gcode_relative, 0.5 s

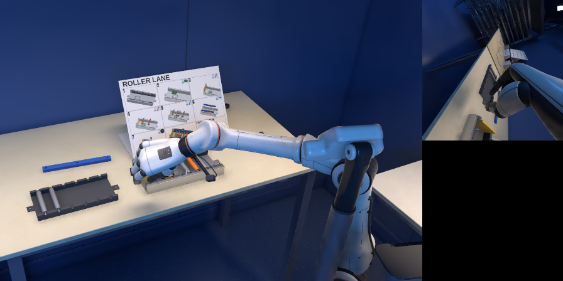R 426 564 110, 49 27 -83, -28 95 14, 7, tips 21 46 177, 22 87 178, 9 62 105, -14 57 94, -31 56 84. Base. Camera -768 633 1054, 81 -19 -55, -18 -98 7

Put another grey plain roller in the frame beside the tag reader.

G91 G1 X-43.7 Y39.7 Z0.3 A0.9 B2.3 C0.5 S7.2
